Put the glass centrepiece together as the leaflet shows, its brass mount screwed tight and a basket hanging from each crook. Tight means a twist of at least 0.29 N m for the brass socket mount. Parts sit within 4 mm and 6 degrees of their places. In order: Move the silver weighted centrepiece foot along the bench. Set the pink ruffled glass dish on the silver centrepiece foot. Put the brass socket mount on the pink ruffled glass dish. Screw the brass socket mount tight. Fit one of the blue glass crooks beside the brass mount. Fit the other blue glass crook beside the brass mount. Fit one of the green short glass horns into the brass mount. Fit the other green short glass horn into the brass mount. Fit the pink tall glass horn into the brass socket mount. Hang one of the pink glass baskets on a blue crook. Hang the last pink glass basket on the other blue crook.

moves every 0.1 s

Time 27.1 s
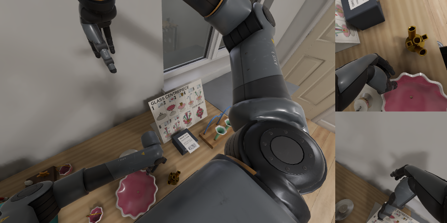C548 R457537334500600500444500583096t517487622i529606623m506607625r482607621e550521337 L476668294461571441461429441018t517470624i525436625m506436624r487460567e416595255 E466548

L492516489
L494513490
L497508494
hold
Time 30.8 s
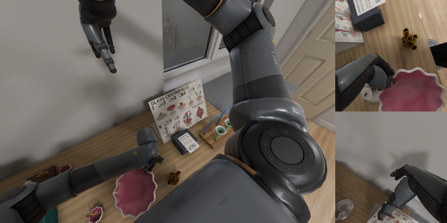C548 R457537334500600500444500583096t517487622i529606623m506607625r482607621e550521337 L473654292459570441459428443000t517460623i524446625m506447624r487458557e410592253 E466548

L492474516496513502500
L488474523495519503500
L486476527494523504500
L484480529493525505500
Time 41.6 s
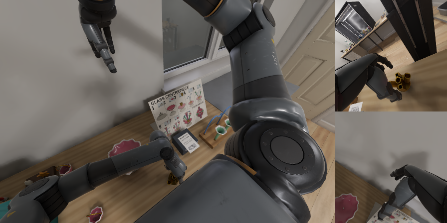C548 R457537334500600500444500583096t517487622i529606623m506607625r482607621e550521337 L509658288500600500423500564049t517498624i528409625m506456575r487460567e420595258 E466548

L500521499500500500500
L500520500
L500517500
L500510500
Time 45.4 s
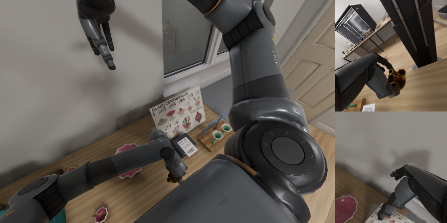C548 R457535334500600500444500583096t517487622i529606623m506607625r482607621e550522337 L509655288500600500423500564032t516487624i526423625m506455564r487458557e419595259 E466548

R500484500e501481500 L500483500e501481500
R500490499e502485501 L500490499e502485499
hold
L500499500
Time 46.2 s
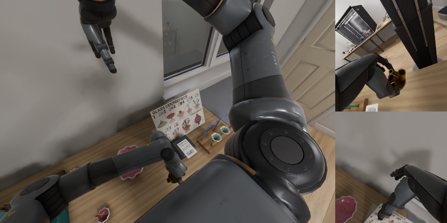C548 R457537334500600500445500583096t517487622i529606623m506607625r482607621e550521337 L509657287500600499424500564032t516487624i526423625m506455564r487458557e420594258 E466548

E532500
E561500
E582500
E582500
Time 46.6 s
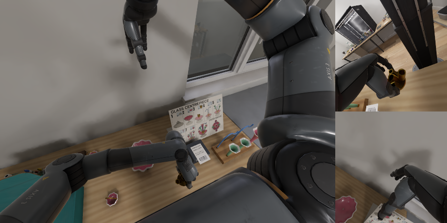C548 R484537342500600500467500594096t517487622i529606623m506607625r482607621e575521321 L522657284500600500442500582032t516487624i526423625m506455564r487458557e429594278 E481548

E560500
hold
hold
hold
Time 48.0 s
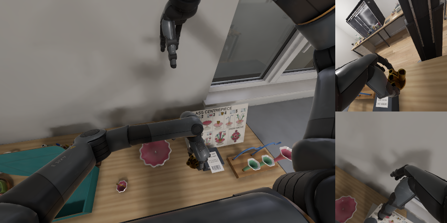C548 R502537343500600500483500599096t517487622i529606623m506607625r482607621e588521307 L533644304499600499442500581032t516487624i526423625m506455564r487458557e441587293 E490548

L482486554501484500500
L471489548501483500500
L463492539500484500500e472493500
L453496531500484500500e461496495
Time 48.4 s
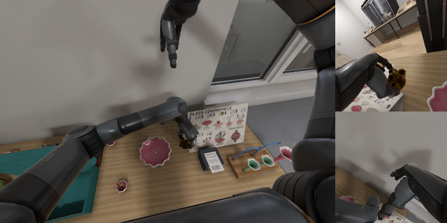C548 R502537343500600500483500599096t517487622i529606623m506607625r482607621e588521307 L521640325499600499424500565032t516487624i526423625m506455564r487458557e433584294 E490548

L446499522501484500500e454499489
L442504510500485501500e450502481
L441507501500487500500e450502475
L444511495500489500500
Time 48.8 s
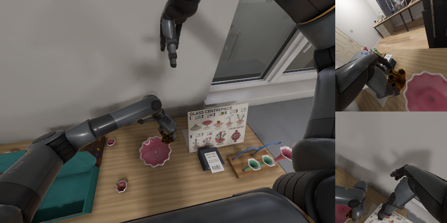C549 R502536343500600500483500599096t517487622i529606623m506607625r482607621e588521307 L497641331500600499411500546032t516487624i526423625m506455564r487458557e412584286 E490548

L452515492500491501500
L468518492500494501500
L483519495
L494520498499499500500
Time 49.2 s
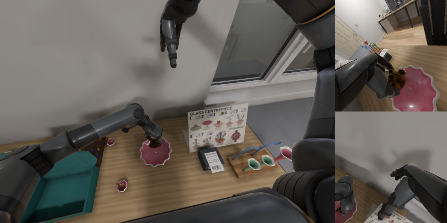C548 R502536343500600500483500599096t517487622i529606623m506607625r482607621e589521308 L482649328499600499407500537032t516487624i526423625m506455564r487458557e401586277 E490548

L499519500
L500512500
L500503499
hold
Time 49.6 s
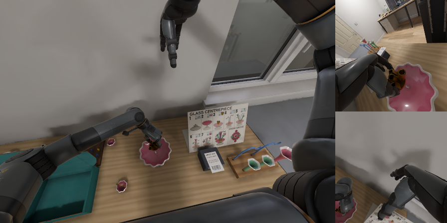C549 R502537343500600500483500599096t517487622i529606623m506607625r482607621e588521307 L481655328499600499407500537032t516487624i526423625m506455564r487458557e402588276 E490548

hold
L500507500501501500500
L501516501501502500500
L501521500501502500500
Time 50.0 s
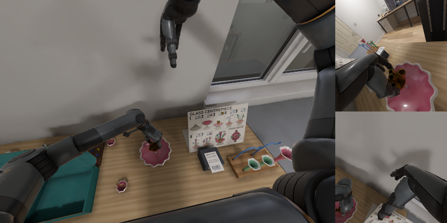C548 R502536343500600500483500599096t517487622i529606623m506607625r482607621e588521308 L481659328499600499407500538032t516487624i526423625m506455564r487458557e403590277 E490548

L501520500501502500500
L500519499
L500517499501501500500
L500509500t508461489r500499500
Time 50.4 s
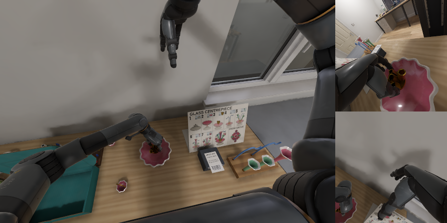C548 R502537343500600500483500599096t517487622i529606623m506607625r482607621e588521307 L481668328499600501408499540032t516487624i526423625m506455564r487458557e406593276 E490548

L500501500
hold
hold
L500499500
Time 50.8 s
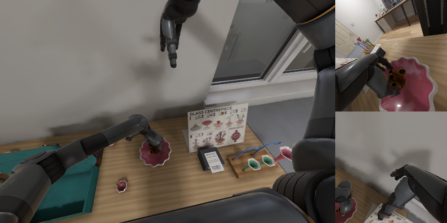C548 R502537343500600500483500599096t517487622i529606623m506607625r482607621e588521307 L481668328499600501408499540032t518487624i526423625m506455564r486457557e407593276 E490548

L500502500500501500500
L500504500500502500500
L501504500500502500500
L500499500500500500500
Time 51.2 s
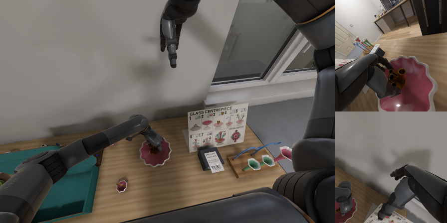C548 R502537343500600500483500599096t517487622i529606623m506607625r482607621e588521307 L481670328500600501409499542032t518487624i526423625m506455564r486457557e408594276 E490548

L500497500500500500500t505462489
hold
L500499499
hold
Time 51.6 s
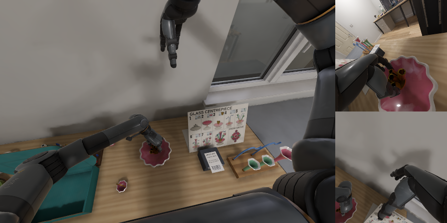C548 R502537343500600500483500599096t517487622i529606623m506607625r482607621e588521307 L481669328500600501409499542032t517487624i526423625m506455564r486457557e408594276 E490548

hold
L500498500
L500494500
L500490500
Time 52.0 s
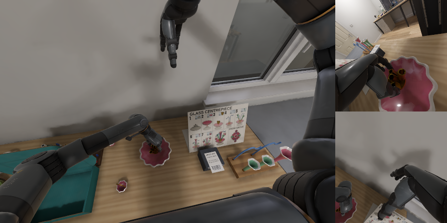C548 R502537343500600500483500599096t517487622i529606623m506607625r482607621e588521307 L481668328500600501409499542032t517487624i526423625m506455564r486457557e407593276 E490548

L501488500
L501488499
L500489499
L499490500
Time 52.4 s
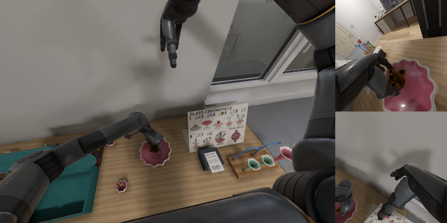C548 R502537343500600500483500599096t517487622i529606623m506607625r482607621e588521307 L481663328499600501409499542032t517487624i526423625m506455564r486457557e406592276 E490548

L499493500
hold
hold
hold
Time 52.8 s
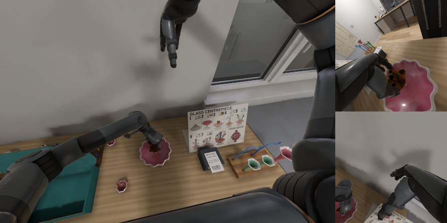C548 R502537343500600500483500599096t517487622i529606623m506607625r482607621e588521307 L481662328500600501409499542032t517487624i526423625m506455564r486457557e405591276 E490548

L501500500
L501503500
L500504500
L500505499
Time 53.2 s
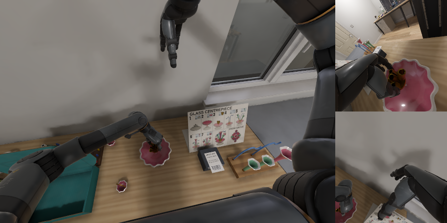C548 R502537343500600500483500599096t517487622i529606623m506607625r482607621e588521307 L481664328500600501409499542032t517487624i526423625m506455564r486457557e406592277 E490548

L500505499
L500505499
L500504500
L501504500499500499500
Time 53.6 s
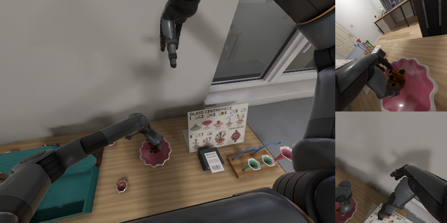C548 R502537343500600500483500599096t517487622i529606623m506607625r482607621e588521307 L481666328500600501409499542032t517487624i526423625m506455564r486457557e406593276 E490548

L501505500
L500505500
L500504499
L500504499
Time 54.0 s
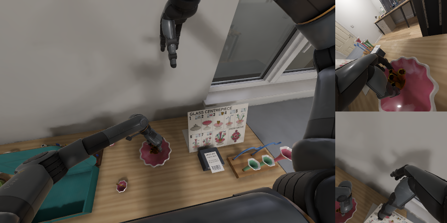C548 R502537343500600500483500599096t517487622i529606623m506607625r482607621e588521307 L481669328501600500409501542032t517487623i526423625m506455564r486457557e408594276 E490548

L500505500500499500500
L500505500
L500505499
L500504500
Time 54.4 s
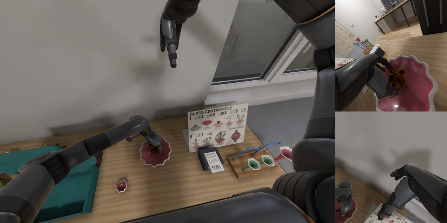C548 R502537343500600500483500599096t517487622i529606623m506607625r482607621e588521307 L481671328500600500409500541032t517487623i526423625m506455564r486457557e408595276 E490548

L500505500
L500505500
L501504499
L500499500
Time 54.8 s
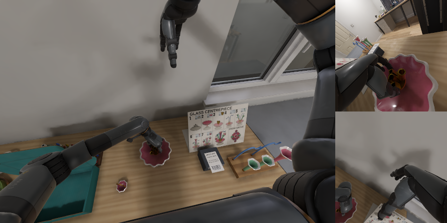C548 R502536343500600500483500599096t517487622i529606623m506607625r482607621e589521308 L481673328501600500409500541032t517488623i526424625m506455564r486457557e409596276 E490548

hold
L500499500
hold
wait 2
L501500500t504472495i497527493
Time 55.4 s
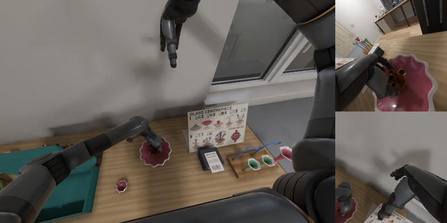C548 R502536343500600500483500599096t517487622i529606623m506607625r482607621e588521308 L481673328501600500409501541032t517488623i526424625m506455564r486457557e409596276 E490548

Lt501492500i499508499
Lt500501500i500499500
Lt500501500i500499500
Lt500501500i500498500
Lt500501500i500498500
Lt500505500i500494500m500501502r500501502
Lt500509499i501489500m500501506r500502506
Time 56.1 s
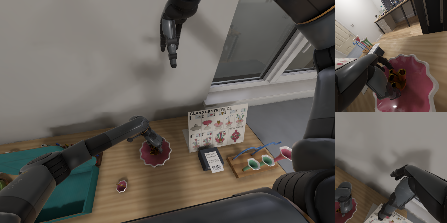C548 R502537343500600500483500599096t517487622i529606623m506607625r482607621e588521308 L481673328501600500409501541038t516492624i527420625m506455564r486457557e409596276 E490548

Lt500512500i501485500m500500506r500503507
Lt500510500i501487500m500500506r500502506
Li501493500m500500505r500501504
Lt500501500m500501505r500500503
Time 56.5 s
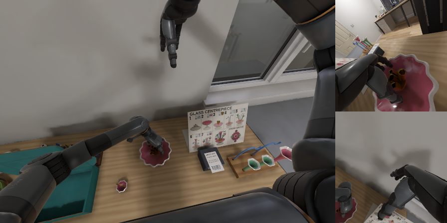C548 R502537343500600500483500599096t517487622i529606623m506607625r482607621e588521308 L481673328501600500409501541058t516505623i528404625m506456572r487460564e409596276 E490548

L499499499501500501500m500500503
L495497498502500504500
L492495497503500507500
L491494497504500508500
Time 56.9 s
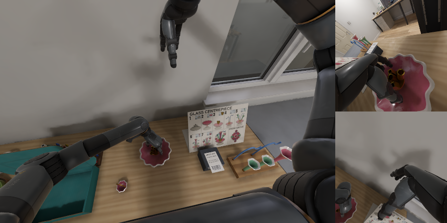C548 R502537343500600500483500599096t517487622i529606623m506607625r482607621e588521307 L479672328495600503409494541058t516504623i528404625m506456575r487460566e407594276 E490548

L489495497503500508500
L487496497502499505500
L484499497501498502500
L480500497500497500500
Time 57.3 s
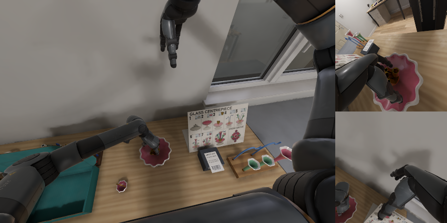C548 R502537343500600500483500599096t517487622i529606623m506607625r482607621e588521308 L473670327487599506409486540058t516504623i528404625m506456575r487460566e403592274 E490548

L477500500499497500500
L476500507500497500500
L477500514500496500500
L484501520500495500500i500503500
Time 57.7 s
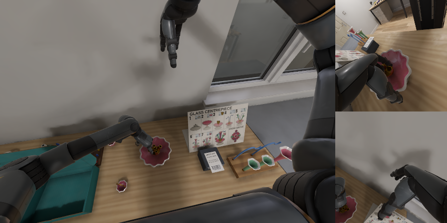C548 R502536343500600500483500599096t517487622i529606623m506607625r482607621e588521308 L463670329487599505407486535059t516504623i528401625m506456575r487460566e399591271 E490548

L492500525500495500500
L502500525500496500500i499504501
L510500523500496500500
L519500517500495500500i500503501
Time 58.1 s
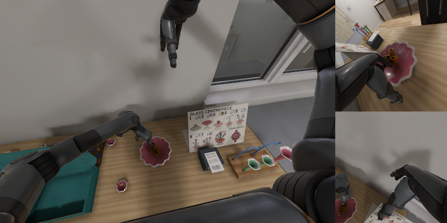C548 R502536343500600500483500599096t517487622i529606623m506607625r482607621e589521308 L463670339487599504405487529057t516504623i528404625m506456575r487460566e404591276 E490548

L524500510501495500500
L527500499501495500500
L526499490500495500500i500498499
L521500481500496500500i500497499e496502495
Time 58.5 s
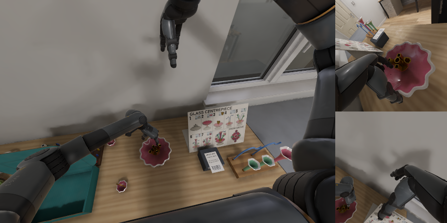C548 R502537343500600500483500599096t517487622i529606623m506607625r482607621e588521307 L474670340487599503403486521055t516504623i528408626m506456575r487460566e409593278 E490548

L514500475500496500500i500496499
L504500472500495500500i500495499
L495501471500495500500
L486501474500496500500i500496499
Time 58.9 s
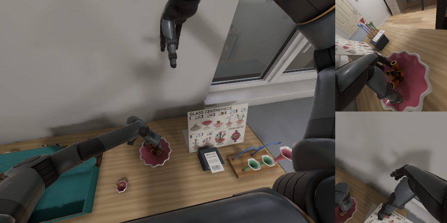C548 R502537343500600500483500599096t517487622i529606623m506607625r482607621e588521307 L476671328486599502402486514058t516504623i528403625m506456575r487460566e402594272 E490548

L479500480500496500500i500498500
L473500489500496500500
L471500498500496500500i500502501
L474500508500496500500i499504501
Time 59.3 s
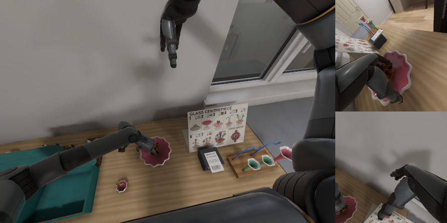C548 R502537343500600500483500599096t517487622i529606623m506607625r482607621e588521308 L466671323486599502401486508060t516504623i529399624m506456575r487460566e394592264 E490548

L479500517500496500500i499505501
L487500523499495500500i499506501
L495500525499495500500i499506501
L505500525500496500500i499506501
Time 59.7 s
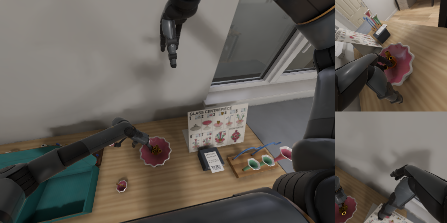C548 R502537343500600500483500599096t517487622i529606623m506607625r482607621e588521308 L460671332487599500401487501058t516504623i528403625m506456575r487460566e395591266 E490548

L513500521501496501500
L521500514501495501500
L526500506500495500500i500499500
L527500497500495500500i500497500
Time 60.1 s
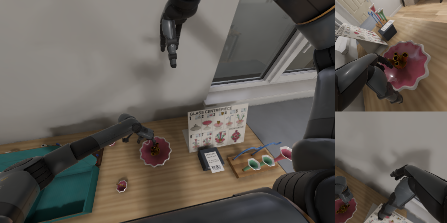C548 R502537343500600500483500599096t517487622i529606623m506607625r482607621e589521308 L468671338486599499401486495055t516504623i528408626m506456575r487460566e402593272 E490548

L525500488501495500500
L520500478500496500500i500496499
L512500473500496499500i500496499
L502501471500495499500i500496499e485501482
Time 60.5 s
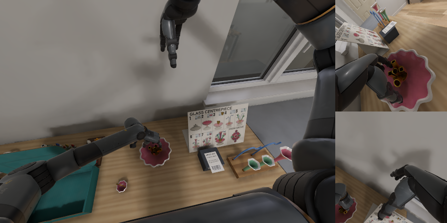C548 R502537343500600500483500599096t517487622i529606623m506607625r482607621e588521307 L476671330486599498402486488057t516504623i528406625m506456575r487460566e401596268 E490548

L493500471500495500500i500496499e482498480
L483500476500496500500
L477501482500496500500
L473500492500496500500i500502501
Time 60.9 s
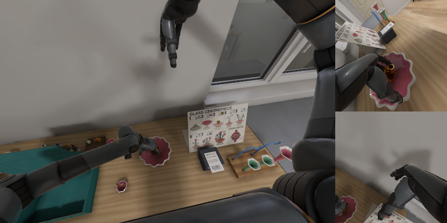C548 R502536343500600500483500599096t517487622i529606623m506607625r482607621e588521308 L470671320487599498403486481060t516504623i529399624m506456575r487460566e393594259 E490548

L473500501500496500500i500504501
L476500511500496500500i499505501
L481501519499496500500i499506501
L489501524499495501500
